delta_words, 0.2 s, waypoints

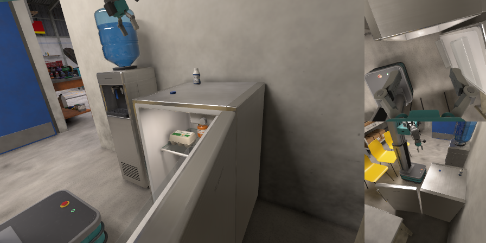R -177 -96 723, 30 94 16, 71 -10 -70, 70. Camera 1036, -3 34 94, 100 10 0

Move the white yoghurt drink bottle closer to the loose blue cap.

R right 22 up 6 away 51 tipaway 3 cw 2 tipright 3
